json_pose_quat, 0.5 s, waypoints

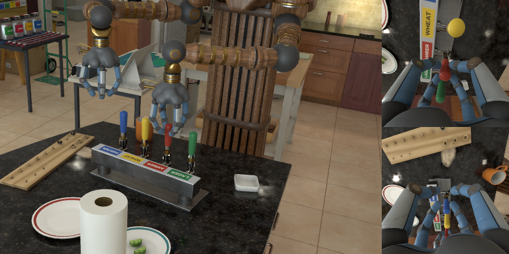R 778 -277 300, 0 0 -100, -63 77 0, 41, tips 0 -31 179, 30 0 179, 0 30 179, -30 0 179. L 798 29 231, 0 0 -100, -63 -78 0, 34, tips 0 26 179, 27 -1 179, 0 -27 178, -26 0 178. Base. Camera 2074 653 860, -85 -36 -40, -42 90 8
{"right": {"position": [0.778, -0.277, 0.300], "rotation": [0.001, 0.336, -0.942, 0.000], "gripper": 0.041, "thumb": [0.000, -0.031, 0.179], "index": [0.030, 0.000, 0.179], "middle": [0.000, 0.030, 0.179], "ring": [-0.030, 0.000, 0.179]}, "left": {"position": [0.798, 0.029, 0.231], "rotation": [0.001, -0.943, 0.333, 0.001], "gripper": 0.034, "thumb": [0.000, 0.026, 0.179], "index": [0.027, -0.001, 0.179], "middle": [0.000, -0.027, 0.178], "ring": [-0.026, 0.000, 0.178]}, "base": [0.000, 0.000, 0.000]}

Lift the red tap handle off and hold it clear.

{"right": {"position": [0.778, -0.276, 0.300], "gripper": 0.042, "index": [0.031, 0.000, 0.179]}, "left": {"position": [0.798, 0.028, 0.231], "rotation": [0.000, -0.687, 0.727, 0.001], "thumb": [0.000, 0.027, 0.178], "index": [0.027, 0.000, 0.179], "middle": [0.000, -0.027, 0.179], "ring": [-0.028, 0.000, 0.179]}}
